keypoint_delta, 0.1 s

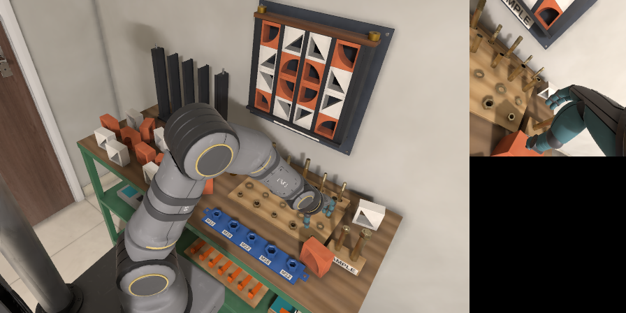R 253 652 549, 11 99 1, 80 -10 59, 63, tips 13 2 104, 18 77 105, 4 77 105. Base. Camera 1599, 3 63 78, 100 -4 0

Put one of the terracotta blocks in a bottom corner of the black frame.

R513536462497501498505500503t500500500i500501501m500500500
